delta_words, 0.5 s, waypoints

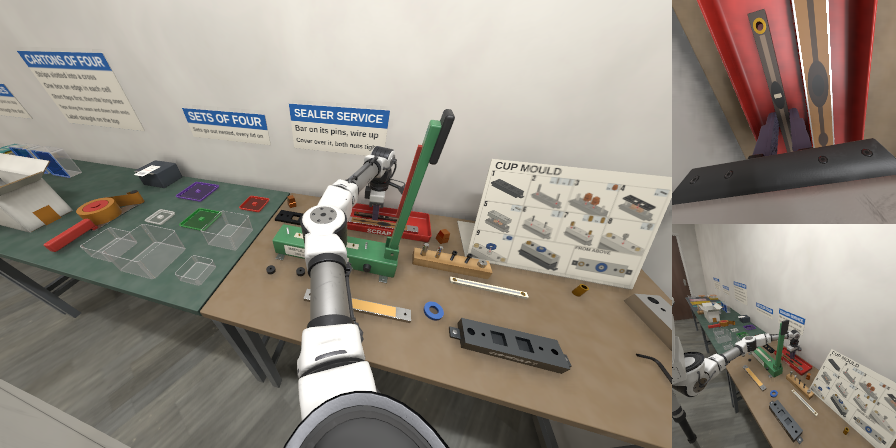R 149 522 662, 2 100 0, -23 0 -97, 17. Base. Camera 1339, 0 65 76, 100 0 0

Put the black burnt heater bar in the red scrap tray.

R left 1 up 18 tipaway 0 open 8 B500500500
